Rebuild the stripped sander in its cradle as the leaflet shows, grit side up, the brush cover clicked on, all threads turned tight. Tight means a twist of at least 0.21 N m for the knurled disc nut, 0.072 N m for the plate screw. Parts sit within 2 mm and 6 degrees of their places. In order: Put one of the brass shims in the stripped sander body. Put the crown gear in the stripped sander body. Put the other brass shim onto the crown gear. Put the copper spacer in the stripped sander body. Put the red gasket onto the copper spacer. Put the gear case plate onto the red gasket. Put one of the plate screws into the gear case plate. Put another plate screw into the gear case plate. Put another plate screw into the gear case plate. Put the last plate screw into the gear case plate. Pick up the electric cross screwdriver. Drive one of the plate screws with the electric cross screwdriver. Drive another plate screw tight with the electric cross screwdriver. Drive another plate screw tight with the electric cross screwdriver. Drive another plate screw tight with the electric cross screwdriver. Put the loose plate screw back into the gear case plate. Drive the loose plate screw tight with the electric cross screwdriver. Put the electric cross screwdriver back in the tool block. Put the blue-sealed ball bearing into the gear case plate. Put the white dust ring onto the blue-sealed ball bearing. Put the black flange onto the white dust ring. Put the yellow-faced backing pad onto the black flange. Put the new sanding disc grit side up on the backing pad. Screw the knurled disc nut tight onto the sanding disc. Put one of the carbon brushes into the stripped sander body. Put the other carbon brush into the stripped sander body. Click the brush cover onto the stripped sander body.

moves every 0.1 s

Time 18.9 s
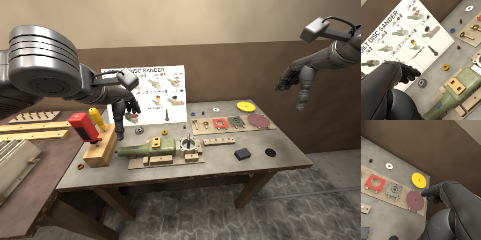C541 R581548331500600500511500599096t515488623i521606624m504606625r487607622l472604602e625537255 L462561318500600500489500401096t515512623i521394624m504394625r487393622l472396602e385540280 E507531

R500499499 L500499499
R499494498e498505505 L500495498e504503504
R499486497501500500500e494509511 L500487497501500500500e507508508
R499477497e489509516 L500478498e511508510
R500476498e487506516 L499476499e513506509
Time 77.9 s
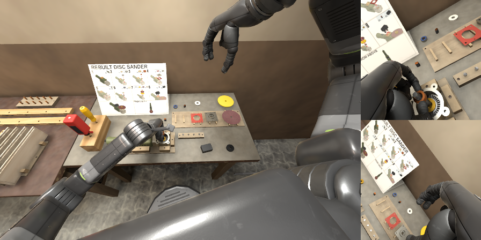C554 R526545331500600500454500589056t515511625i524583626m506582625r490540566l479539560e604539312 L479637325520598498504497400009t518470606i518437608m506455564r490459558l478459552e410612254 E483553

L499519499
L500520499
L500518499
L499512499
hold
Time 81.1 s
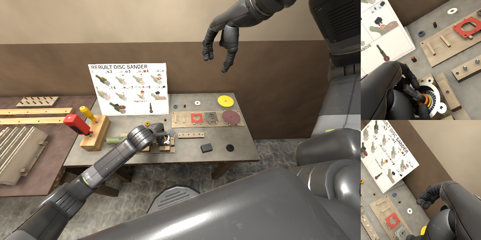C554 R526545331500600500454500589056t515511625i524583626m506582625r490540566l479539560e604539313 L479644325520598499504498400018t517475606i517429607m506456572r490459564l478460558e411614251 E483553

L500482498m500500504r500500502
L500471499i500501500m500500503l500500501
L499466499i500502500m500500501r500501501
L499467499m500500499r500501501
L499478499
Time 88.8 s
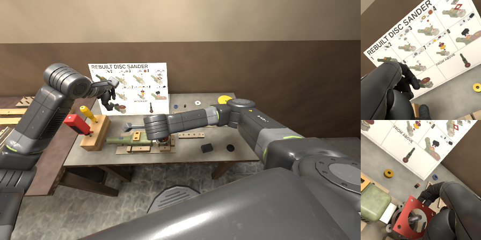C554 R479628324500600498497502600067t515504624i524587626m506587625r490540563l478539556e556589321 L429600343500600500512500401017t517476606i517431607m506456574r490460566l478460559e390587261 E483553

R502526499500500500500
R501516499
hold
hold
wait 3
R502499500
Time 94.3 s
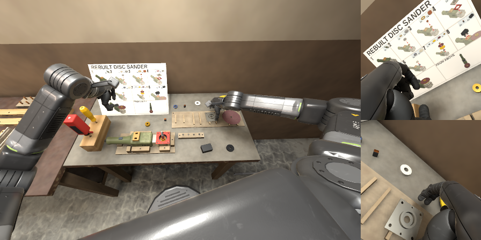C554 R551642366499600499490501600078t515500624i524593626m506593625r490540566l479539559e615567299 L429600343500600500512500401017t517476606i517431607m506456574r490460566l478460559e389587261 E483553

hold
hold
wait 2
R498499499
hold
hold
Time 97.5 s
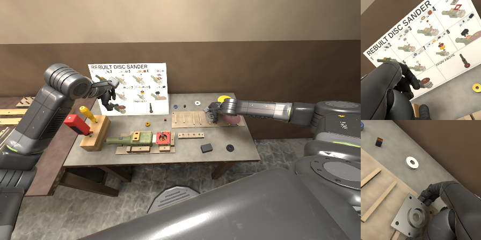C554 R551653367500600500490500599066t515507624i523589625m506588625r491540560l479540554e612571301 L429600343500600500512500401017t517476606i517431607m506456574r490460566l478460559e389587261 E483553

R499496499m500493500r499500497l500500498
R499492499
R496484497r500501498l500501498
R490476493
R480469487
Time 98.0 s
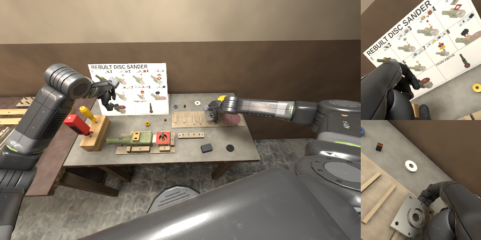C554 R549648366500600500490500599066t515507624i524589625m506588625r490541557l478541552e613570300 L429600343500600500512500401017t517476606i517431607m506456574r490460566l478460559e389587261 E483553

R468466480500501500500t499509500r499501499l500500499
R459466475
R455468472e485501516
R455470472r500502499
R455472471
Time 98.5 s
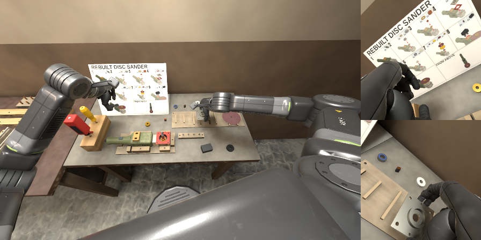C554 R532633355500600500491500600066t515507624i524589625m506588625r490542556l478541551e608570306 L429600343500600500512500401017t517476606i517431607m506456574r490460566l478460559e390587261 E483553

R454474471499500500500
R452476470
R451480470e458510526
R451485468500501500500e452512525
R450490468e447512524
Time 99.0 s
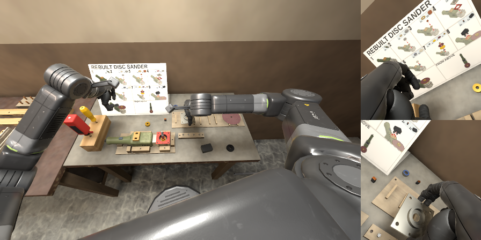C554 R512624343500600499491501600066t514507624i524589625m506588625r490543556l478541551e591575317 L429600343500600500512500401017t517476606i517431607m506456574r490460566l478460559e390587261 E483553

R450495468e443514519
R449497468500501500500e439516515
R449497468e437515511
R454500471e442513506
R464503477500501500500e455510502
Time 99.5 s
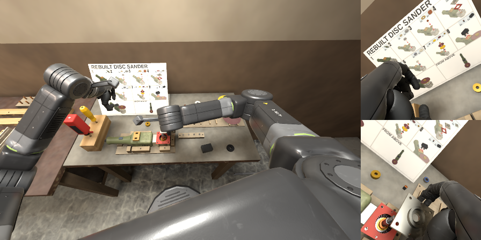C554 R486622327500600500493500600066t514507624i524589625m506588625r490543556l478541551e564581324 L429600343500600500512500401017t517476606i517431607m506456574r490460566l478460559e390587261 E483553

R478505485
R491503492
hold
hold
Rt501509499
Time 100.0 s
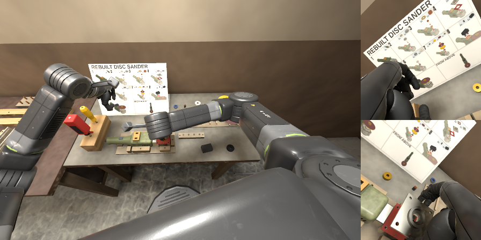C554 R480623323500600500494500600066t514507624i524589625m506588625r490543556l478541551e556583323 L429600343500600500512500401017t517476606i517431607m506456574r490460566l478460559e390587261 E483553

hold
hold
R502499500
hold
hold
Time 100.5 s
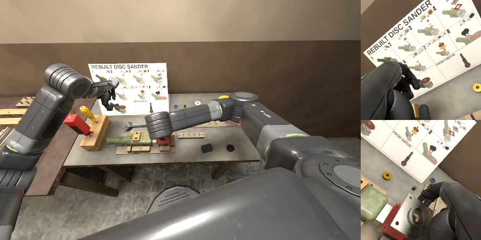C554 R481623324500600499494501600066t515507624i524589625m506588625r490543556l478541551e557583323 L429600343500600500512500401017t517476606i517431607m506456574r490460566l478460559e390587261 E483553

R501499499
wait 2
R502503501
R502506503501500500500
R502509503
R501508501
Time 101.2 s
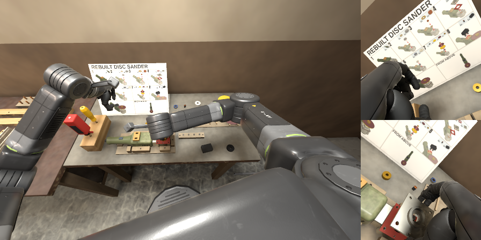C554 R481626324500600500493500600066t515507624i524589625m506588625r490543556l478541551e558584323 L429600343500600500512500401017t517476606i517431607m506456574r490460566l478460559e390587261 E483553

R501505500
hold
hold
hold
R501505499
R501511499t499509500
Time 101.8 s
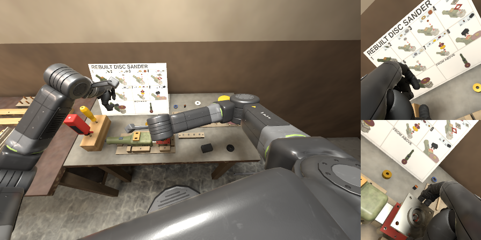C554 R481628325500600500494500600066t515507624i524589625m506588625r490543556l478541551e558585322 L429600343500600500512500401017t517476606i517431607m506456574r490460566l478460559e390587261 E483553

R501516499
R501515499
R501515499
R501515499
R501516499e501504498
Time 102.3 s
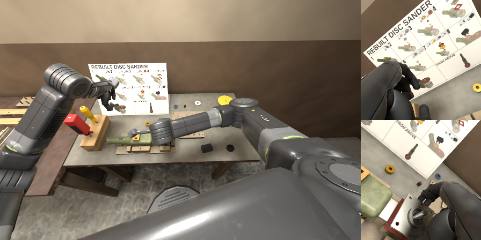C554 R481635325500600500494500600066t515507624i524589625m506588625r490543556l478541551e559589321 L429600343500600500512500401017t517476606i517431607m506456574r490460566l478460559e390587261 E483553

R501515499
R501513499
R501509499
R501505499
hold
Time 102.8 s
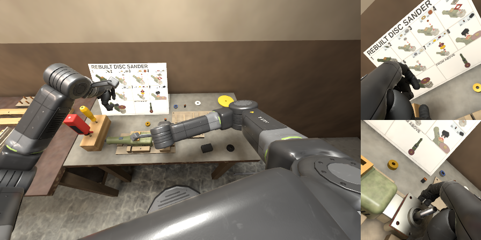C554 R481641325500600500494500600066t515508624i524589625m506588626r490543556l478541551e559590320 L429600343500600500512500401017t517476606i517431607m506456574r490460566l478460559e390587261 E483553

hold
hold
Rt500504500i500499500m500496499
Rt501500500i500499500m500499500
Rt500499500i500501500m500501500
Rt500498500i500502500m500502500
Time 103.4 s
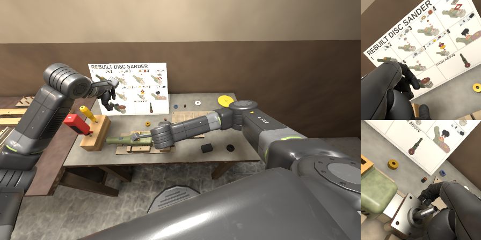C554 R481641325500600500494500600068t515506624i524590625m507589626r490543556l478541551e559590320 L429600343500600500512500401017t517476606i517431607m506456574r490460566l478460559e390587261 E483553

Rt499498500i500503500m500502500
Rt500497500i500503500m500503500
Rt500494500i500503500m500504500r500498504l500499503
Rt500495500i500501500m500502500
Rt500497500r500498507l501498506
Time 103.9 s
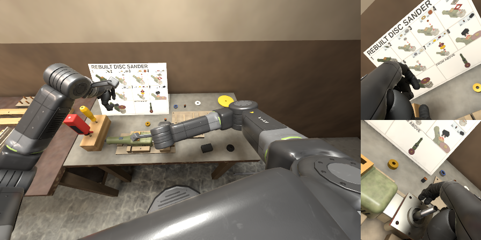C554 R481641324500600500494500600078t515500624i524594625m507594625r490541559l478540554e559590320 L429600343500600500512500401017t517476606i517431607m506456574r490460566l478460559e390587261 E483553

hold
Rr500500504l500500503
Rr500500502l500500502
Rr500500502
hold
Rr500500501l501500501
Rt500504500i500496500m500497500
R501493500t500510500i500491500m500492500
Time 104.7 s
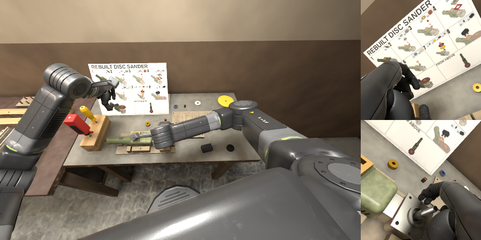C554 R481641325500600500494500600077t515501624i524593625m507593625r490541566l479539559e559590320 L429600343500600500512500401017t517476606i517431607m506456574r490460566l478460559e390587261 E483553

R502487500t500514500i500487500m500488500
R506485501499500500500t500513500i500499500m500488500
R510489502t500512500m500488500
R511494503t500510500m500488500
R511497503499501500500t500509500i500502500m500487500
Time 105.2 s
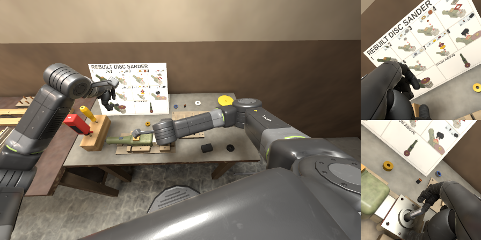C554 R483637325500600499494501600049t515518624i524588625m507576626r490541566l479539559e562588321 L429600343500600500512500401017t517476606i517431607m506456574r490460566l478460559e390587261 E483553

R511499503t500509500m500489500
R512499503t500509500m500494499
R517499504t500499500i500496500m500499499e517494500
R521499506t500503499i500492500m500497499r500500498l500500498e522492499
R524498508499501500500t500502500i500495500m500499500r500500501l500500501e525491498
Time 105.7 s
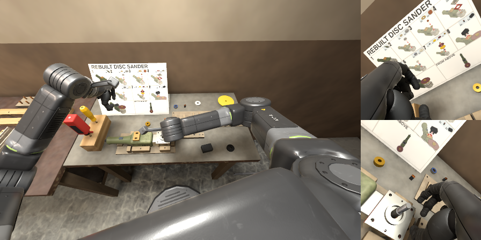C554 R489637327500600499495502600033t515527624i524587625m507564625r490541566l479539559e570586320 L429600343500600500512500401017t517476606i517431607m506456574r490460566l478460559e390586261 E483553

R525498508t500502500i500493500l500500501e526492497
R526497507499501500500t500501501i500490500r500500501
R526498507499501500500t500501500i500488500
R525500507i500488500
R522504507499501500500t500500499i500494500
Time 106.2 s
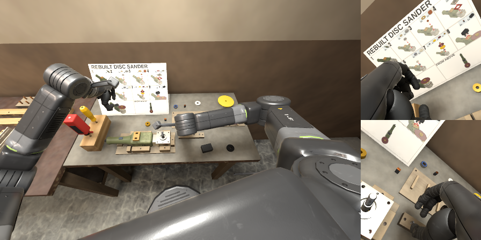C554 R502636331500600497496503600021t515531624i524570625m507563625r490541566l479539560e582583318 L429600343500600500512500401017t517476606i517431607m506456574r490460566l478460559e390587261 E483553

R514508504t500504499i500501500m500498500r500500499l500500499
R507511502t500500501i500498500m500500501r500499500l501500500
R502509499t500498500i500498500m500501500l501500500
R500504499t500503499i500495499m500498499r500500499l500500499
Rt500499500i500496500m499500500r500501500l499500500
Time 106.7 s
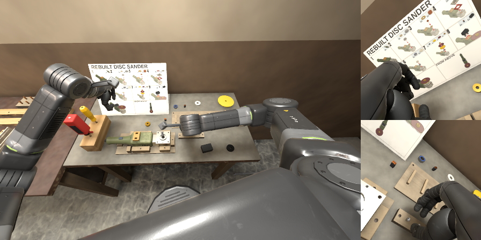C554 R506640333500600496497504600017t515531624i524566625m507562625r490540566l479539559e586583316 L429600343500600500512500401017t517476606i517431607m506456574r490460566l478460559e390587261 E483553

Rt500502500i500499500m500499500
Rt500505499i499499499m500498499r500500498l500500499
R500505501t500499500i500499500m500501500r500500501l501500500
R500517504r500500501
R500525505t500496501m500502501e498506498
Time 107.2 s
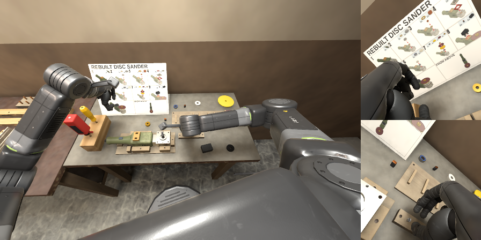C554 R506643334500600496497504600015t515532624i524563625m506562625r490540566l479539559e585584316 L429600343500600500512500401017t517476606i517431607m506456574r490460566l478460559e390587261 E483553

R500523503
R500516500
R500510498
R500505499
hold
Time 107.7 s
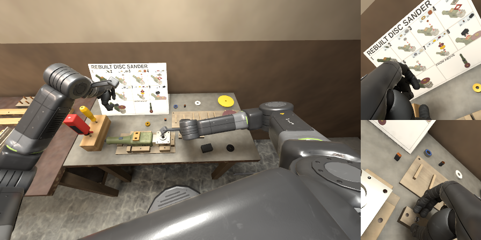C554 R506650334500600496497504600017t515531624i524563625m506563625r490540566l479539559e585587315 L429600343500600500512500401017t517476606i517431607m506456574r490460566l478460559e390587261 E483553

R501500499
hold
hold
hold
R501499499
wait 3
Rt500503500i500497500m500498500
Rt500505500i500495500m500495500
Ri499500500
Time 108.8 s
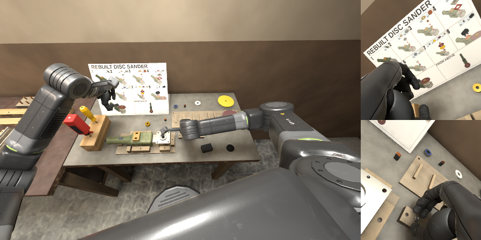C554 R506651334500600496497504600013t515533624i524562626m506561625r490540566l479539559e585587315 L429600343500600500512500401017t517476606i517431607m506456574r490460566l478460559e390587261 E483553

R500499499t500504500i500501499m500495500
Rt500504500m500495500
Rt500504500m500495500
Rt500504500i500501500m500495500
Rt500504500
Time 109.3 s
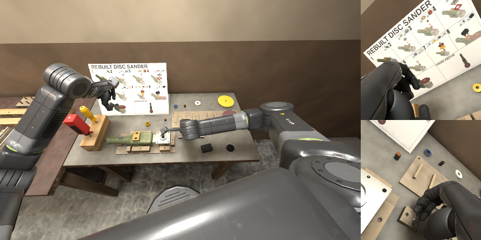C554 R506651334500600496497504600004t515539624i524563625m506553625r490540566l479539559e585587315 L429600343500600500512500401017t517476606i517431607m506456574r490460566l478460559e390587261 E483553

Rt500504500
Rt500501499r500500499
Rl500500499
Rr500500498
Ri500499500
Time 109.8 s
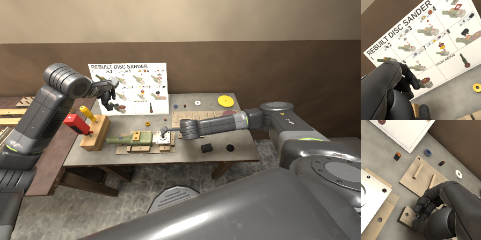C554 R506651334500600496497504600003t515539624i524563625m506551625r490540564l479539558e585587315 L429600343500600500512500401017t517476606i517431607m506456574r490460566l478460559e390587261 E483553

Rt500502500l500500499
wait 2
R500496499
R500492499
R500486500m500499499
R500484499
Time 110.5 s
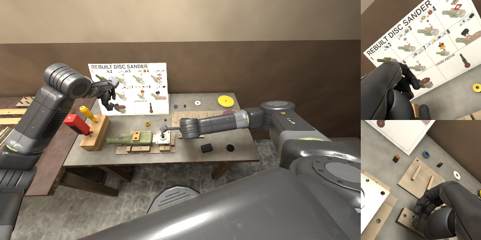C554 R506648334500600496497504600001t515540624i524563625m506551625r490540564l479539558e585586315 L429600343500600500512500401017t517476606i517431607m506456574r490460566l478460559e390587261 E483553

R500487499t499500500i500501500m500499500r500500502l500500502
Rt500503500i500496500
hold
hold
Rt500494500m500507500
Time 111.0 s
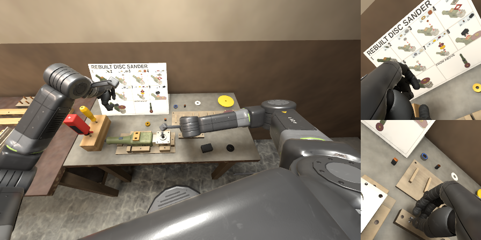C554 R506645334500600496497504600000t515542625i524559625m506551626r490540566l478539560e585585315 L429600343500600500512500401017t517476606i517431607m506456574r490460566l478460559e390587261 E483553

Rt500489499i500504500m500513500
Rt500490500m500510500
hold
hold
hold
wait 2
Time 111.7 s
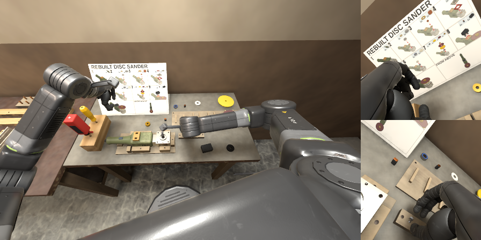C554 R506645334500600496497504600017t515531625i524563625m506562626r490540566l478539560e585585315 L429600343500600500512500401017t517476606i517431607m506456574r490460566l478460559e390587261 E483553

R500485499
R500474499
R500480500
R500497499
R501506499
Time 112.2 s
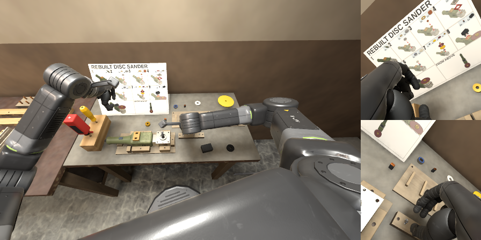C554 R506640334500600496497504600017t515531625i524563625m506562626r490540566l478539560e586583316 L429600343500600500512500401017t517476606i517431607m506456574r490460566l478460559e390587261 E483553

hold
hold
hold
R500510499
R499521499
R499525499
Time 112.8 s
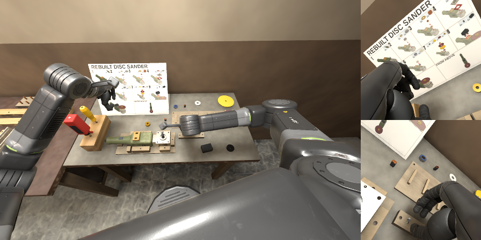C554 R506644334500600496497504600017t515531625i524563625m506562626r490540566l478539560e585585315 L429600343500600500512500401017t517476606i517431607m506456574r490460566l478460559e390587261 E483553

R500519499e497506498
R500511499
R500506499
R500502499
hold
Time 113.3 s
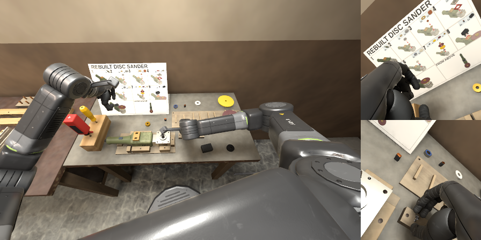C554 R505650334500600496497504600017t515531625i524563625m506562626r490540566l478539560e585587314 L429599343500600500512500401017t517476606i517431607m506456574r490460566l478460559e390586261 E483553

hold
R501500499
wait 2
R501500499t500506500i500496501m500495500
hold
Rt500506500i500495500m500495500
Rt500506500i500499499m500495500
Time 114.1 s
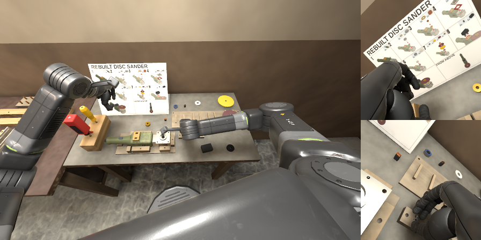C554 R506651335500600496497504600008t515536625i524561626m506557625r490540566l478539560e585587314 L429599343500600500512500401017t517476606i517431607m506456574r490460566l478460559e390586261 E483553

Rt500505500m500495500
Ri499500499m500495500
Rt500503498i499495499m500500499
Rr500500499l500500499
Rt500502499m500502500r500500498
